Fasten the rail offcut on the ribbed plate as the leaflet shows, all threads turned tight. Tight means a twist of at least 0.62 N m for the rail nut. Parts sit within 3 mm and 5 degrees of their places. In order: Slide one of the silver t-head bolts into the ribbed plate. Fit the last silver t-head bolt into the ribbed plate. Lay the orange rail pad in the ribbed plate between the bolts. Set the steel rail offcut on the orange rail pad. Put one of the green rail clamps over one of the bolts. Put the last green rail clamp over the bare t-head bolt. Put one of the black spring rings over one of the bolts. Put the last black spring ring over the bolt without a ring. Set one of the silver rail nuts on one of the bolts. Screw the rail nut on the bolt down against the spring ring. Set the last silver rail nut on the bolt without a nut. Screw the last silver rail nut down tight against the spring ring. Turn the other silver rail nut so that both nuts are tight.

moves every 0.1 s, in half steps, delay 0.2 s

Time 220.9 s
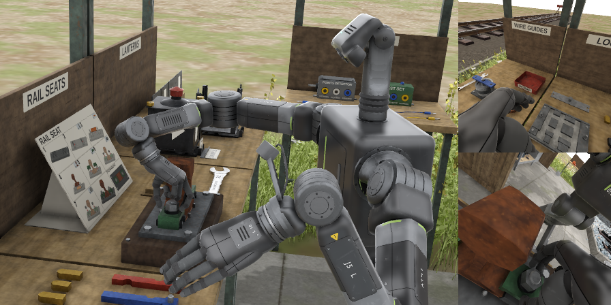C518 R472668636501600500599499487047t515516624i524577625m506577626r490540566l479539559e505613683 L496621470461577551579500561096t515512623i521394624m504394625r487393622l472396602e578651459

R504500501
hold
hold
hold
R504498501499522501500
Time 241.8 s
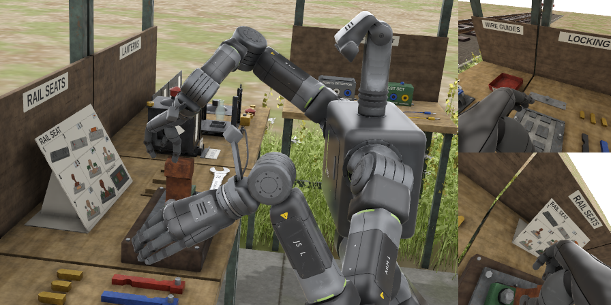C518 R470630632509598518411500546029t515516624i515577625m506543574r490540566l479539559e521568684 L479622501471577557589500545096t515512623i521394624m504394625r487393622l472396602e557650475

B491466424
B490466423
B490465421
B490466423
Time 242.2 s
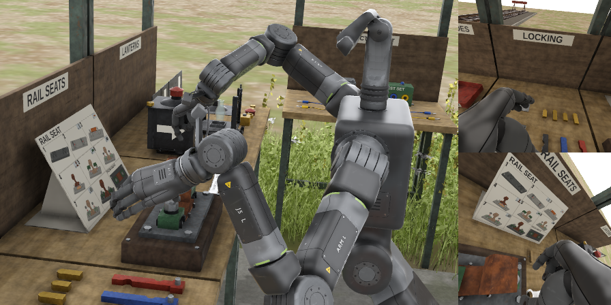C518 R483630667513598516422500562029t515516624i515577625m506543574r490540566l479539559e540568704 L467622536483577562596500527096t515512623i521394624m504394625r487393622l472396602e541650492

B491466425
B492469430
B493472436
B494475445
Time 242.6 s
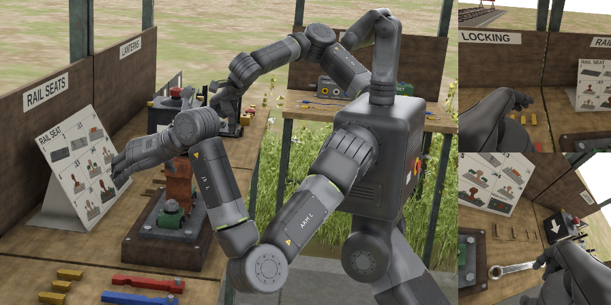C518 R508630703516598513438500578029t515516624i515577625m506543574r490540566l479539559e572568726 L462622580497577564600500504096t515512623i521394624m504394625r487393622l472396602e524650521

B494478453
B496484464
B497488473
R500498497 B499493484
